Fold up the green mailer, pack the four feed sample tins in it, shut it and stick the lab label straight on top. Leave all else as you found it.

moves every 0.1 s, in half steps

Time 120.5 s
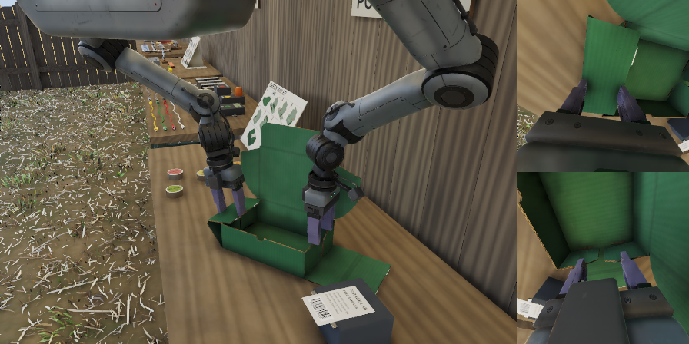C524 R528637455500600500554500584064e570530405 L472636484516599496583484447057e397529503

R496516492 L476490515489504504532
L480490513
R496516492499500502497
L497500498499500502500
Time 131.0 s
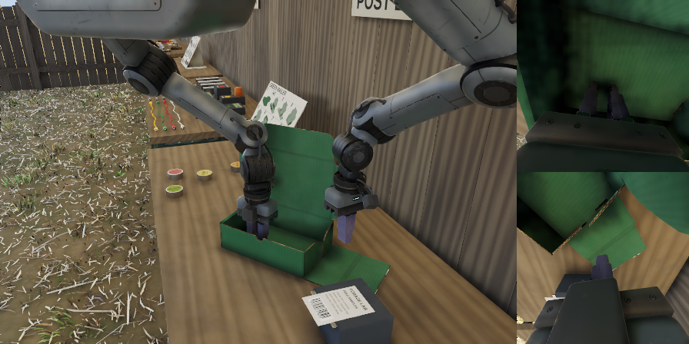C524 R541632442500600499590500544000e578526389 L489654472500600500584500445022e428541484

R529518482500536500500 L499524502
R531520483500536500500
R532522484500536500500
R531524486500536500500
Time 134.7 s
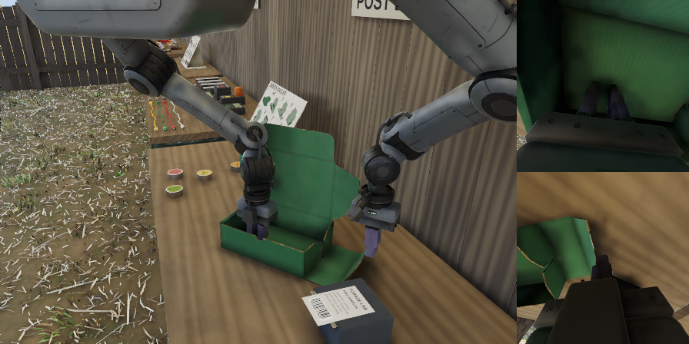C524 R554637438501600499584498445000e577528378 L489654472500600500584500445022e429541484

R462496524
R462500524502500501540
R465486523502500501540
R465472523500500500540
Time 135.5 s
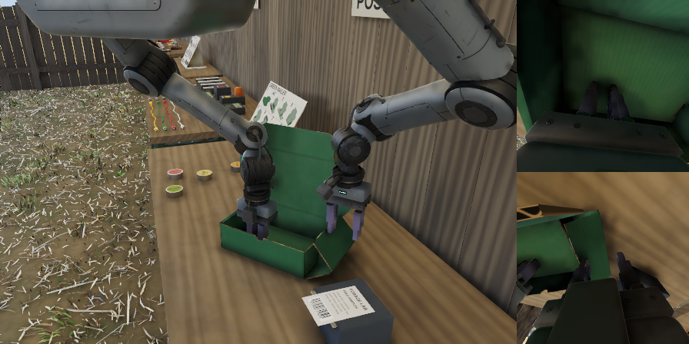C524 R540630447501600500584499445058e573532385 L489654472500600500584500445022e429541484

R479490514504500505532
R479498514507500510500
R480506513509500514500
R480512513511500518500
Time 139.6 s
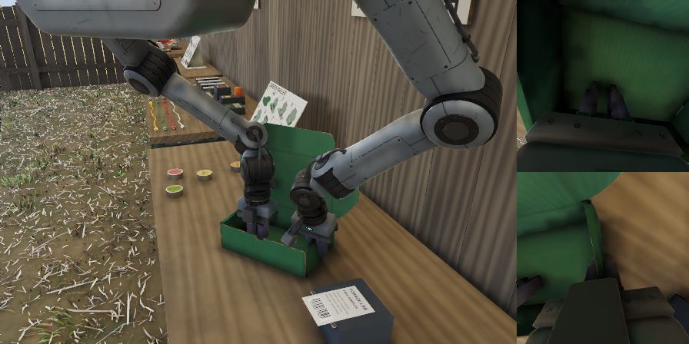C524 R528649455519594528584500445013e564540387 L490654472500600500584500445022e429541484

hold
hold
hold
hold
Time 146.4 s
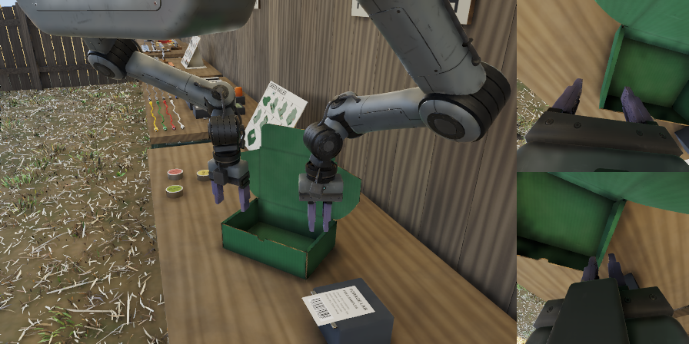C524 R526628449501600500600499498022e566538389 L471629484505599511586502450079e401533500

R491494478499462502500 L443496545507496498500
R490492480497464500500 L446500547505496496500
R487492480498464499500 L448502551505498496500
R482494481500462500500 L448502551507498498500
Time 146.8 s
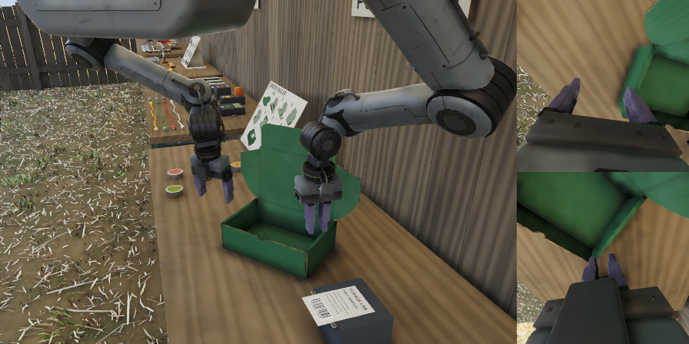C524 R523626444500600499596500526022e568536389 L459629495506598516588502452080e388527503

R481494478500462500500 L448504551507496498500
R480494480500462500500 L451504551505496496500
R480494480500464500500 L452504554505498496500
R480492480500464500500 L450504552508498496500
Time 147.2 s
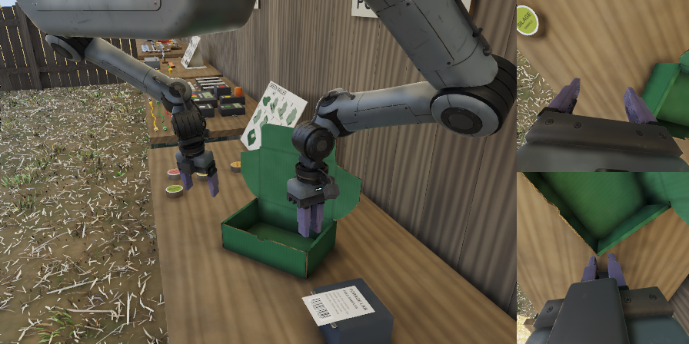C524 R519625440500600500587500550022e569536388 L450630505508598520589502454080e377522504

R481492478500462500500 L450506552508498496500
R481492478500462500500 L451504551507498498500
R483492479499462502500 L450504552507498498500e467474500
R484492478499462502500 L448504548505498496500
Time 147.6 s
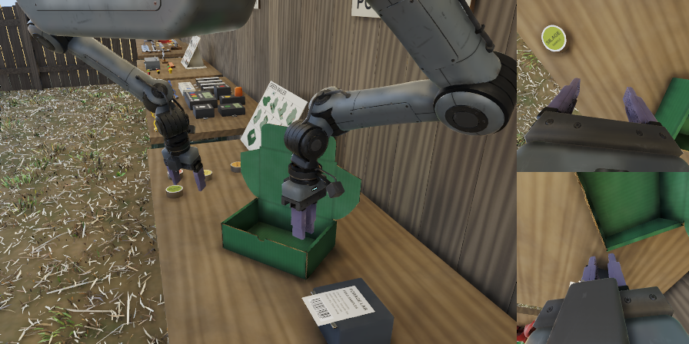C524 R515623435500600500566500575022e570535388 L437631518510596526590503456080e368516504

R484492475500462500500 L447504550505496496500
R485492476500464500500 L446506547
R487492478500464500500 L446506547504498498500
R488490476500462500500 L448504548
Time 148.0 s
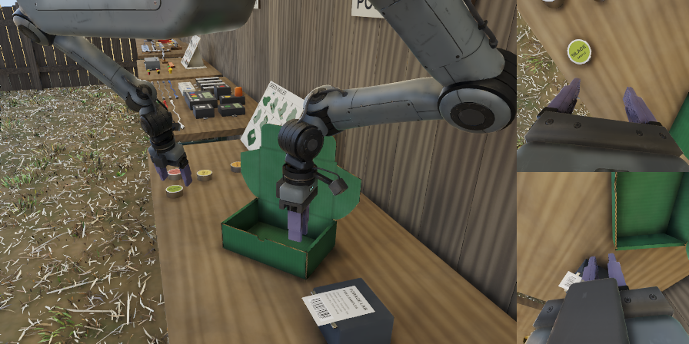C524 R512621430500600500545500589022e571534387 L427632527511595529590503457080e361512502

R488492473500462500500 L445506546504500498500
R489490474500464500500 L445506546504498498500
R489490474500462500500 L443506545504498498500
R491490476500462500500e508492506 L445504546
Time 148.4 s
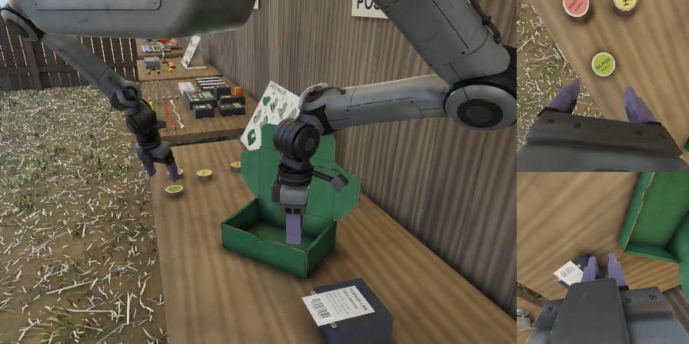C524 R509618424500600500514500599022e572533386 L413633539512594532591502459080e357509501

R491492476500466500500e506494505 L450504540503498500500
R496494485500480500500 L469502524
L490502507
hold
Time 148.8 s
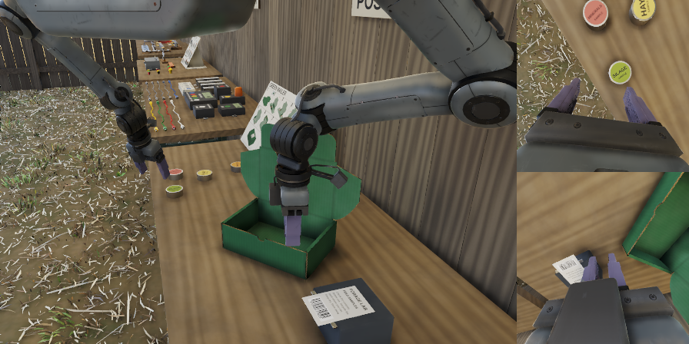C524 R508617421500600500497500600022e573532387 L406633545512593533591503459080e355508500

R499502502498500499500
hold
R500500500
hold
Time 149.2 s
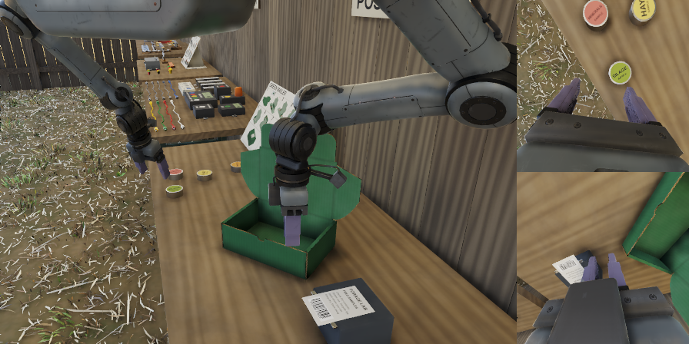C524 R508617421501600499497501600022e573532387 L406633545512593534591503459080e355508500

hold
L502500501
R499500502
hold
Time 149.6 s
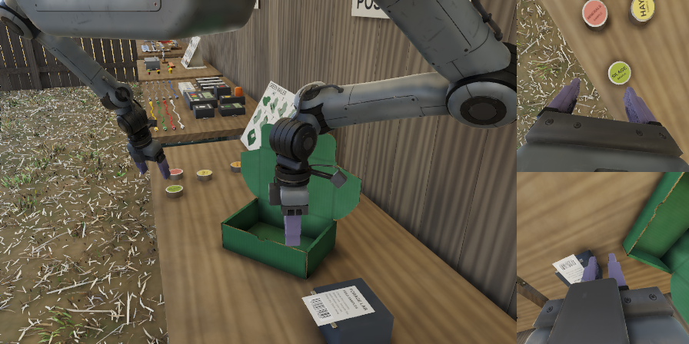C524 R508617421501600499497501600022e573532388 L406633545512593533591503459080e355508500

hold
hold
B501499496
B506496485
R503498500 B513491469
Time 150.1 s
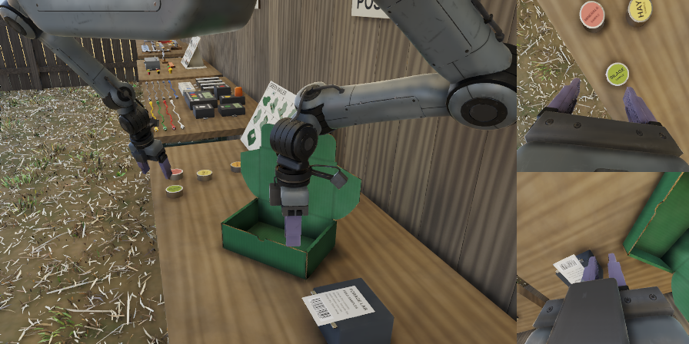C524 R509617420501600499499501600022e573532386 L409633546512594533591503458080e358508502

B518485453
B521481442
B524480435
B526480433
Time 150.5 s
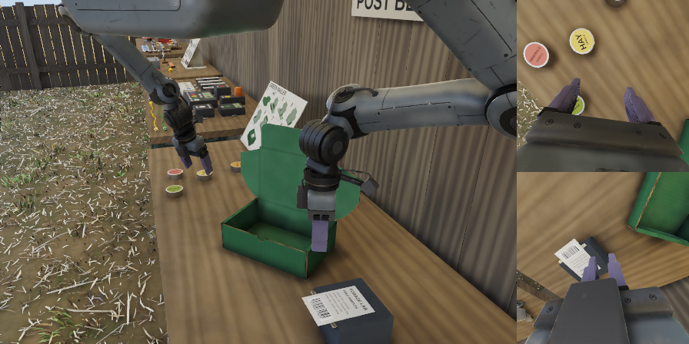C524 R523617414501600499516501599022e580532370 L446634555518593531582503443080e387509521

B525481435
B522483442
B518487453
B513491467
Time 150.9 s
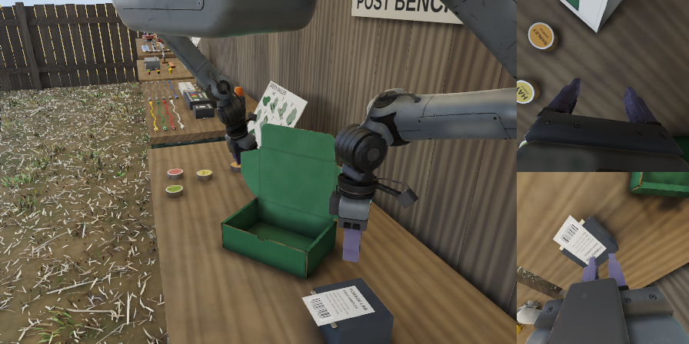C524 R536617406501600499533501594022e584532352 L486634558523593527571503429080e422509535

B506496483
hold
hold
hold
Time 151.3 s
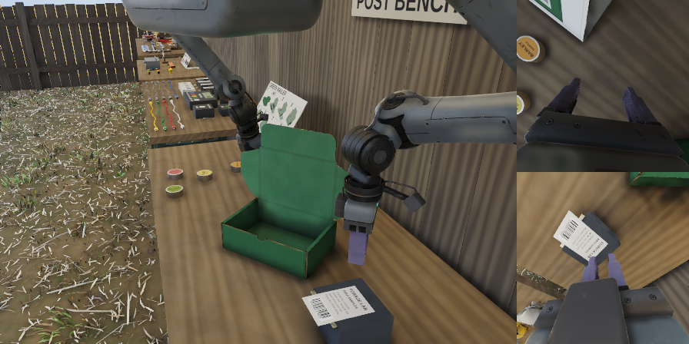C524 R538617405500600499536501593022e585532349 L492634558524594526569503427080e427508537

hold
hold
hold
R500502500 L500502500
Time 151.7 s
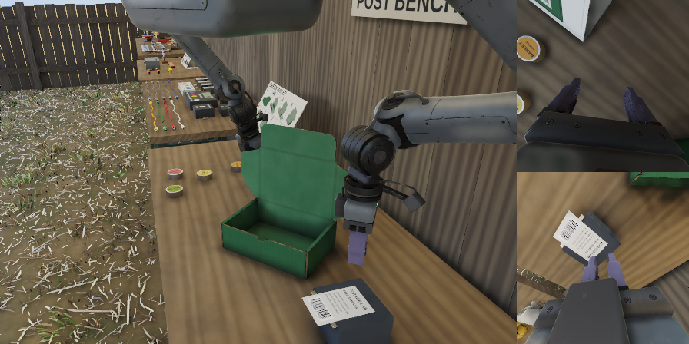C524 R538617405500600499536501593022e585532349 L492633558524593526569503427080e427508537

R500510500e500510500 L500510500e500510500
R500522500e500524500 L500522500e500524500
R500528500e500530500 L498528499e500528500
R500520500e500522500 L500520500e499520502
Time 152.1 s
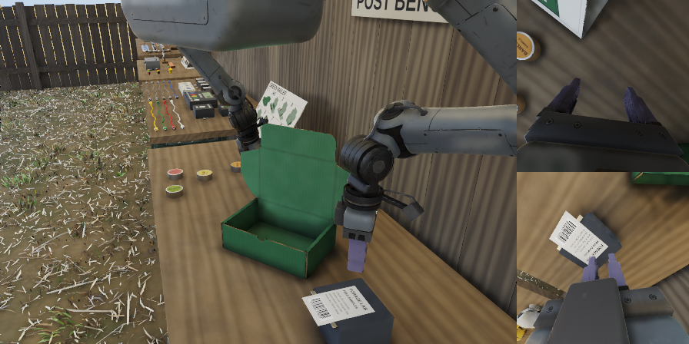C524 R538622405500600499536501593022e584536349 L492638558524593526569503427080e427513537

hold
hold
hold
hold
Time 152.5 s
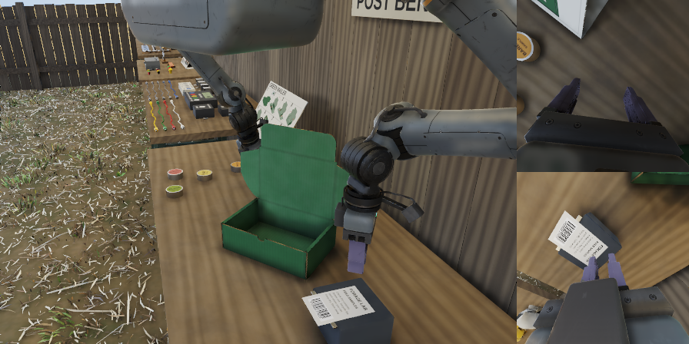C524 R538622405500600499536501593022e585537349 L492639558524593526569503427080e427514537

L484500531502498497500
L469500564504498495500
L458500581505498494500
L461500581506498492500
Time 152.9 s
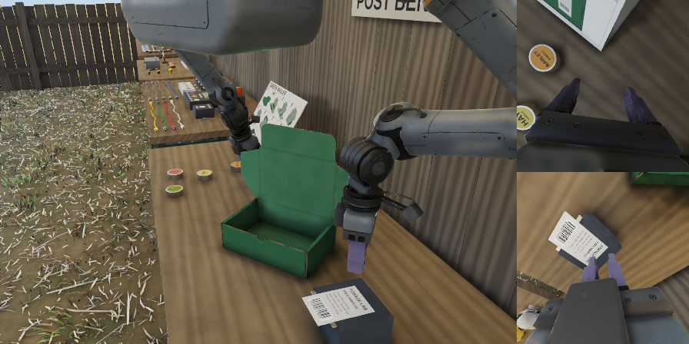C524 R538622405500600499536501593022e585537349 L485639572527592529570502428080e425513537

L462500577505496494500
L463498578505496494500
R500500500 L462498579506498492500
L461500578506498492500
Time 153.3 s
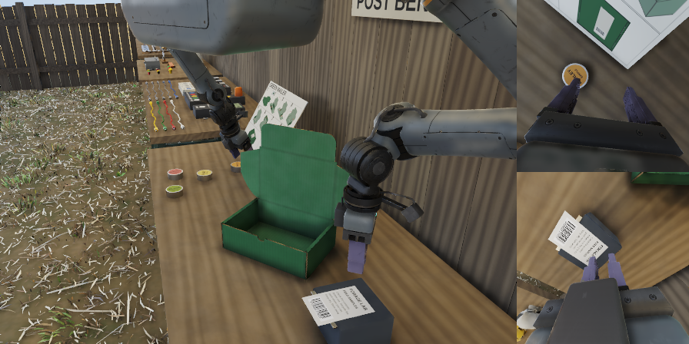C524 R538622405500600499536501593022e585537349 L477638589532589533571501430080e424514536

L462500577505496494500
L467500570505496494500
L479500544
L492500514501500498500
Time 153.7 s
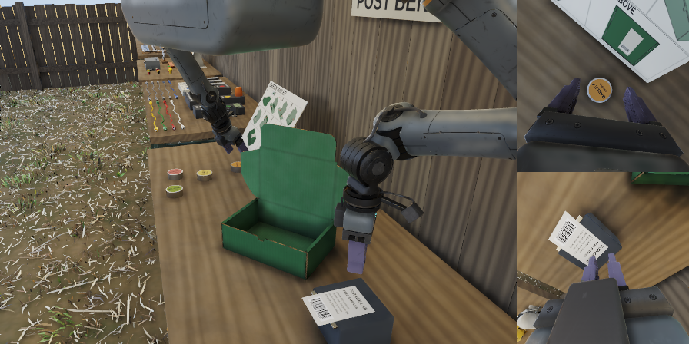C524 R538622405500600499536501593022e584537349 L471639601534587536573500431080e426517535

hold
hold
L500534503
L500566503
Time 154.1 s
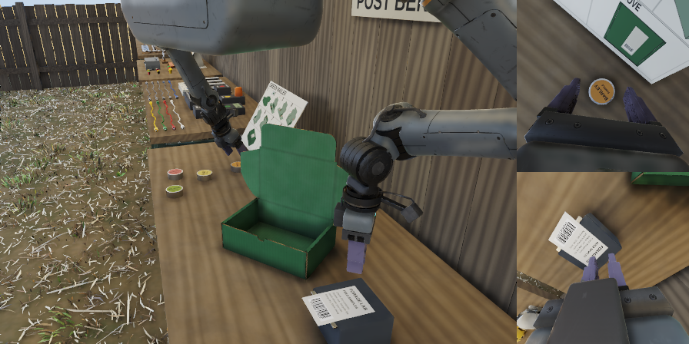C524 R538622405500600499536500593022e584537349 L470641602534587536573500431080e429520534

L504568495
L500550497
L498526503
hold
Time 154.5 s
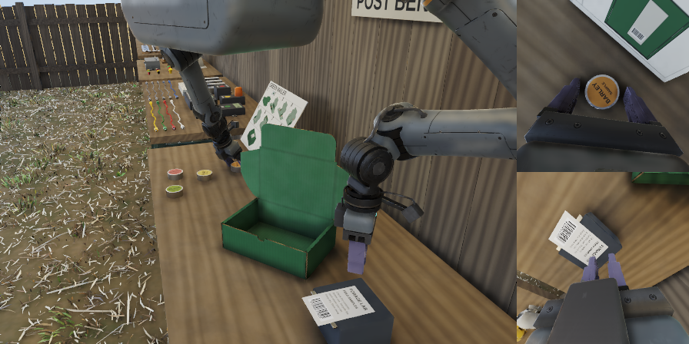C524 R538622405500600499536501593022e584537349 L471652601535587536573500431080e439533527

hold
L500500500502500501470
hold
L500500500
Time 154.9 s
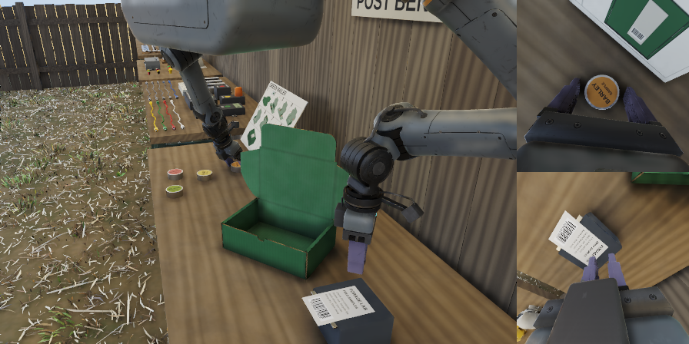C524 R538622405500600499536501593022e584537349 L471652601534587537573501431080e439533527

hold
hold
hold
hold
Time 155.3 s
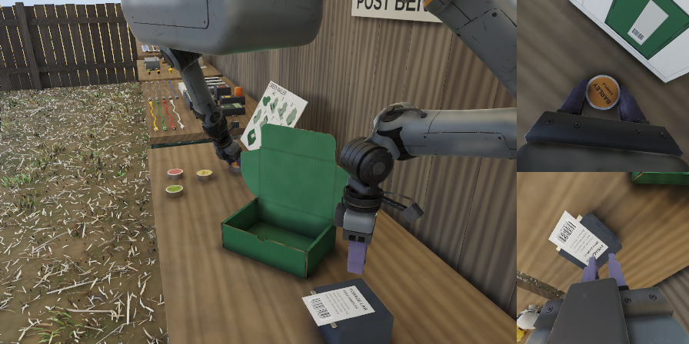C524 R538622405500600499536501593022e584537349 L471652602534587537573501431056e439533527

hold
L500496497
L500476490
L501452486
L500446470
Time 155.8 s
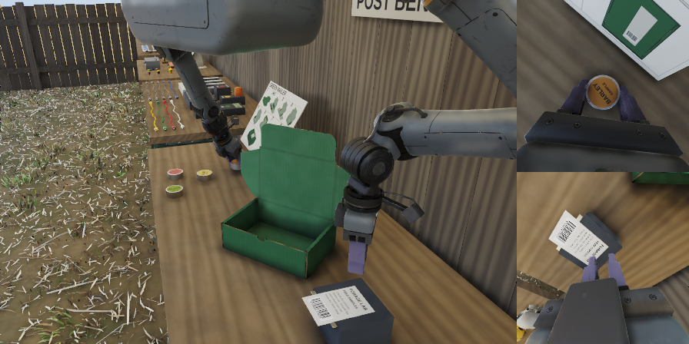C524 R538622404500600499536501593022e585537349 L471649600534587537573501431056e432525532

L504460432498504499500
L507476402498506499500e444446510
L507484392498506499500
L510486392498506499500
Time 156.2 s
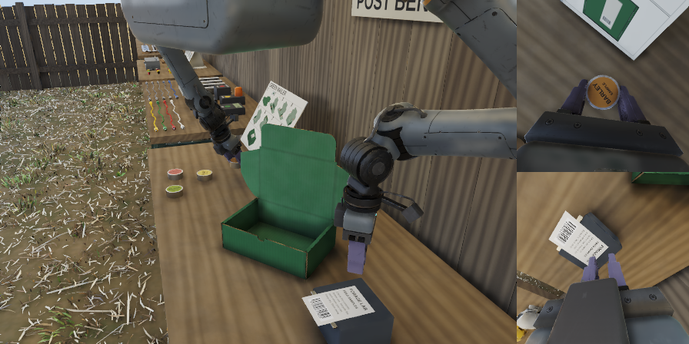C524 R538622405500600499536501593022e584537349 L472640581535587536571501429056e419513534

L507488392
L507488392500504500500
L504488392500506500500
L500486394497506500500
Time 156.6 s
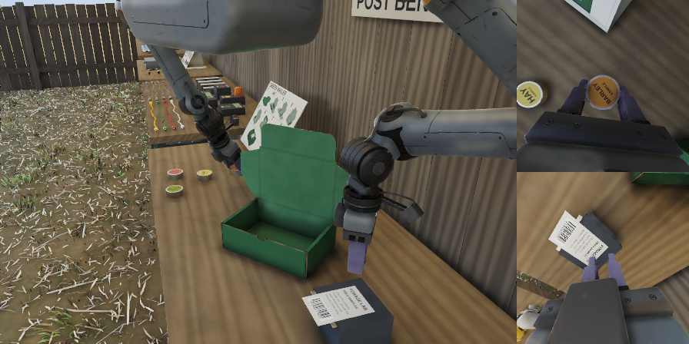C524 R538622405500600499536501593022e584537349 L473638560536587535569501427056e412509533

L494484395497508500500
L490484394500508500500
L487482395500508500500
L483482397500510500500
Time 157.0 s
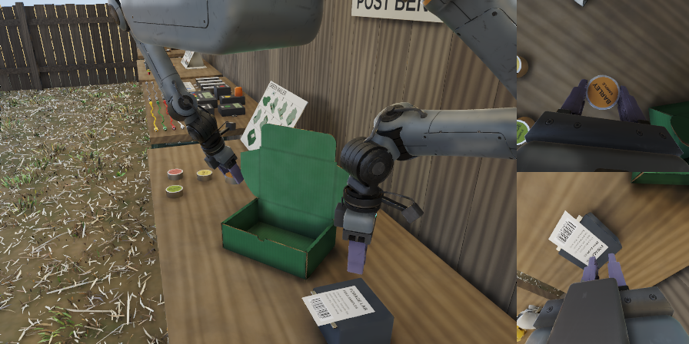C524 R538622405500600499536501593022e584537349 L471633534537587532564501423056e407508531

L482480398500510500500
L489482396500508500500
L503484397498510499500e506526492
L522488401498512499500
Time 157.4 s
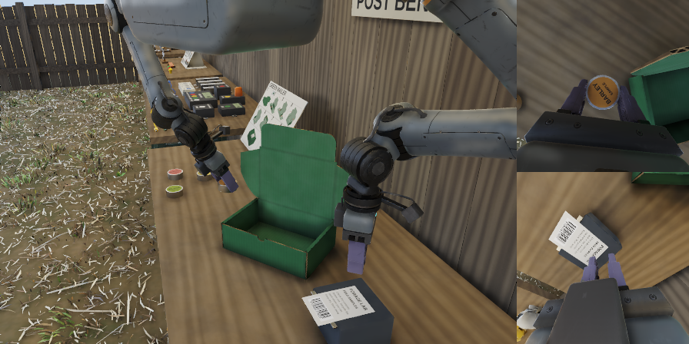C524 R538622405500600499536501593022e584537349 L468630514539587529559501419056e406511529

L548490414501512498500
L569496422500512500500
L584500433500512500500
L590500441501512498500
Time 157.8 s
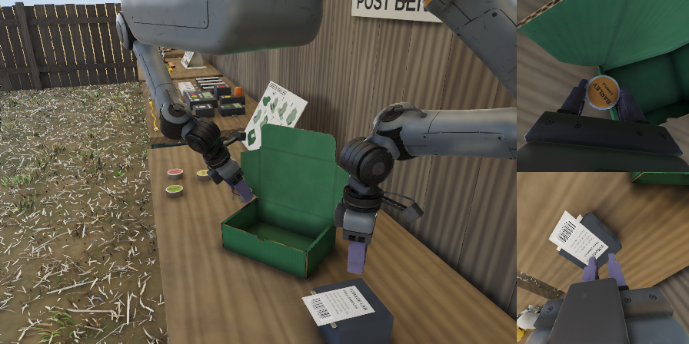C524 R538622405500600499536501593022e584537349 L482628494542587525550500413056e413522527

L591502443500512500500e562552492
L592502445500512500500e566548490
L594500446501512498500e565548484
L588502444498512499500e565544481
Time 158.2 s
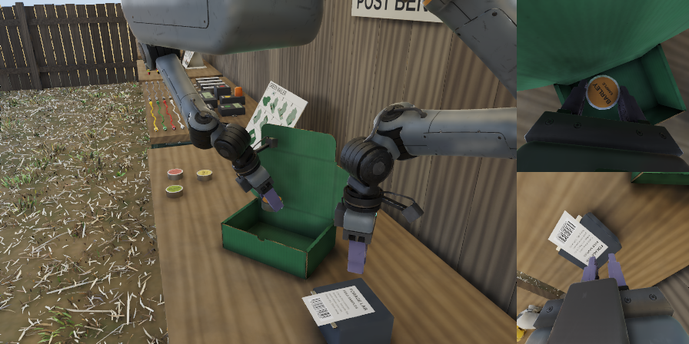C524 R538622405501600499536501593022e584537349 L503629481545587521542501409056e427534524

L587502445498512499500
L571500456500510500500
L537498478
hold
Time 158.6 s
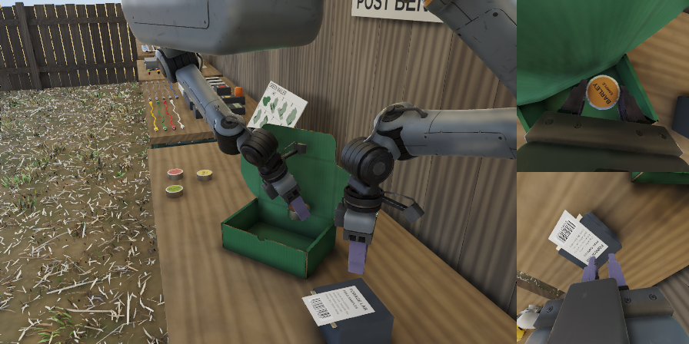C524 R538622404501600499536501593022e584537349 L517629472546587518536501407056e438540520

L499500502
L500500500
L501516498
L502554497
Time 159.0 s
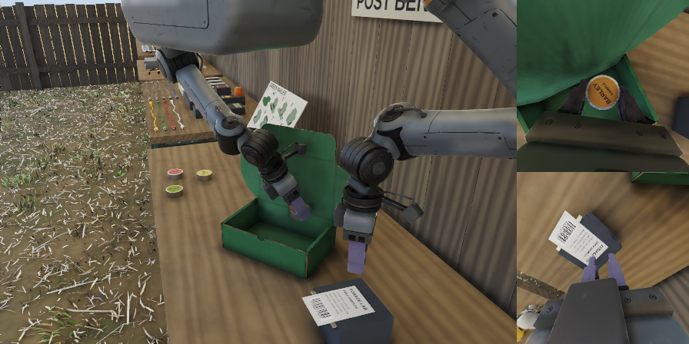C524 R538622405500600499536501593022e584537349 L517629472546587518536500407056e438541520

L504582495
L502584494
L500572497
L500554500
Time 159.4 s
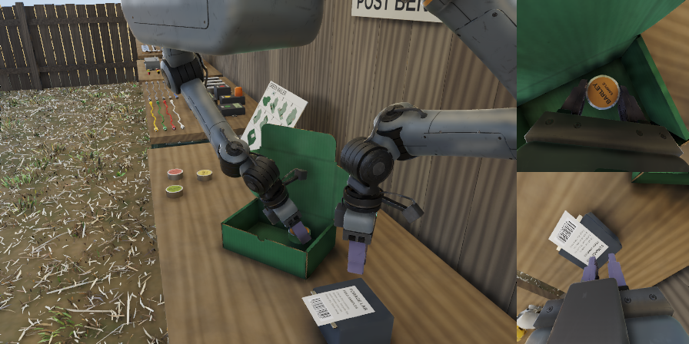C524 R538622405500600499536501593022e584537349 L518648471546587518536500407056e442547513

L500534500500500500515
L499514502
hold
hold
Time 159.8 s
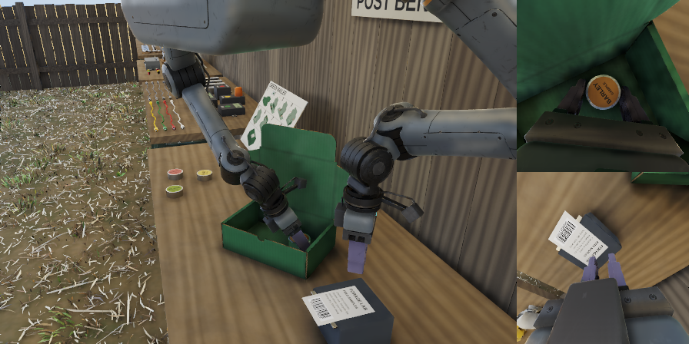C524 R538622405500600499536501593022e584537349 L518652471546587518536501407070e443549511

hold
hold
L498484499
L498444496
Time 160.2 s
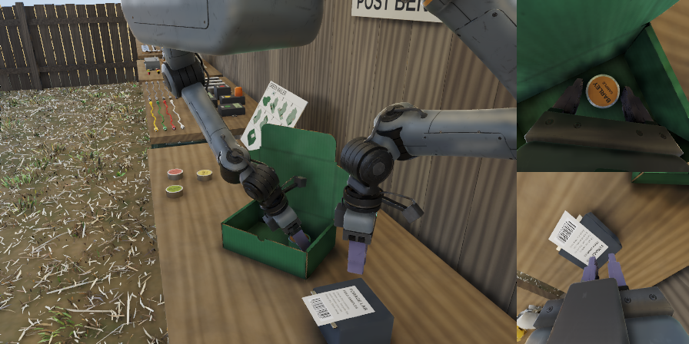C524 R538622405500600499536501593022e584537349 L518651471546587518536500407071e443548511

L493412500
L477404510
L456420522500498500500
L433452539500496500500
